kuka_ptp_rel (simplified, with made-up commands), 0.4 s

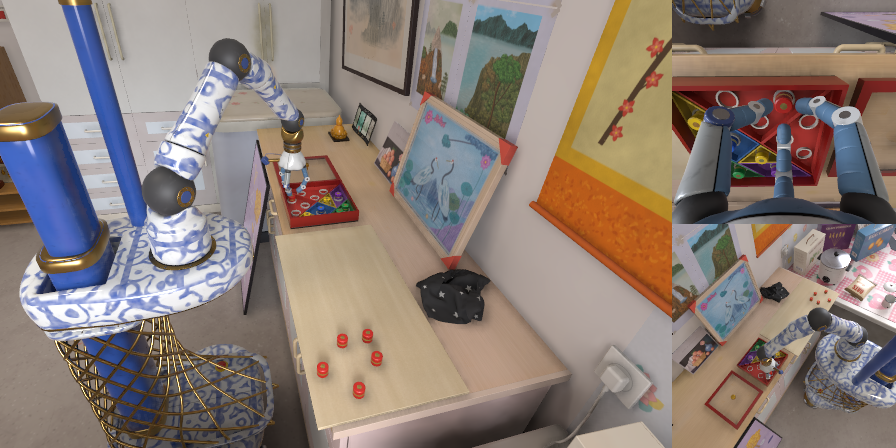R joints -47 39 0 98 3 44 -16, 389 354 60, -3 1 -100, 49 87 -1, 31, tips 0 -23 146, 21 12 146, -20 11 146. Torso joints 523. Base. Camera 223 -821 723, 22 79 -56, 97 -25 4

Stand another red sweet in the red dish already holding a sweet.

PTP_REL {A1 4.82, A2 -4.93, A3 -0.15, A4 7.40, A5 0.10, A6 -2.33, A7 -5.14}
GRIP(31.7)
SET_thumb({thumb_x 0.0, thumb_y -1.6, thumb_z 0.0})
